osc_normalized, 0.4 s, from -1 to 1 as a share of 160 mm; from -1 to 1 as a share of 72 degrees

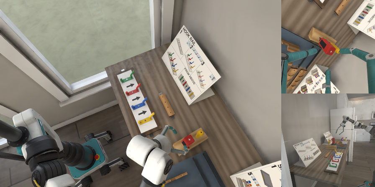R 579 -369 316, 52 -4 -86, 86 0 52, 70, tips 0 -41 200, 36 21 200, -36 21 199. Base. Camera 429 -459 1176, 15 40 -90, 85 -51 -9

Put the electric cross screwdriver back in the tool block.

done
